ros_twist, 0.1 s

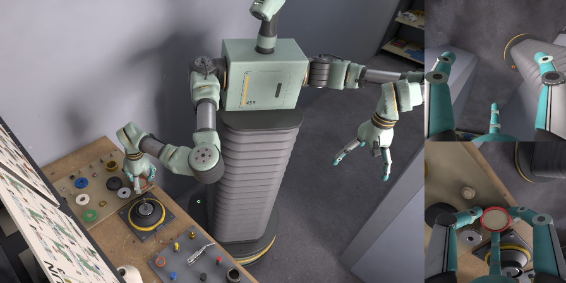R 240 -462 15, 0 0 -100, 53 85 0, 54, tips 0 -34 147, 30 18 146, -30 18 146. L 404 240 261, 0 0 -100, 0 -100 0, 142, tips 0 82 147, 71 -41 147, -71 -41 147. Base. Camera 974 -329 929, -71 13 -69, 12 99 5

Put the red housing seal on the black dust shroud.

right_twist: {linear: {x: 0.000, y: 0.000, z: 0.000}, angular: {x: 0.00, y: 0.00, z: 0.00}}
right_gripper: {position: 0.039}
right_thumb: {thumb_x: 0.000, thumb_y: 0.000, thumb_z: 0.000}
right_index: {index_x: 0.000, index_y: 0.000, index_z: 0.000}
right_middle: {middle_x: 0.000, middle_y: 0.000, middle_z: 0.000}
left_twist: {linear: {x: 0.000, y: 0.000, z: 0.000}, angular: {x: 0.00, y: 0.00, z: 0.00}}
left_gripper: {position: 0.142}
left_thumb: {thumb_x: 0.000, thumb_y: 0.000, thumb_z: 0.000}
left_index: {index_x: 0.000, index_y: 0.000, index_z: 0.000}
left_middle: {middle_x: 0.000, middle_y: 0.000, middle_z: 0.000}
cmd_vel: {linear: {x: 0.000, y: 0.000}, angular: {z: 0.00}}
